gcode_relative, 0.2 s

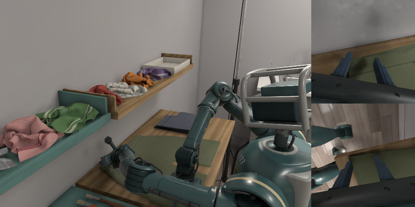R 297 100 829, 0 1 -100, 98 19 0, 50. L 737 48 838, 78 -24 -58, -30 -96 0, 50. Base. Camera -49 805 1509, 53 -78 -33, -83 -56 1

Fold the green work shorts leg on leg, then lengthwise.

T2 G91 G1 X0.0 Y0.1 Z-3.8
